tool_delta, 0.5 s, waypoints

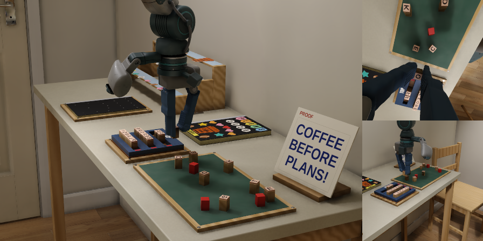R -18 431 1306, 0 100 -1, -90 0 -44, 15. Camera 502, 0 30 95, 100 0 0

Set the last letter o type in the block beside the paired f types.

R422493513500499504496
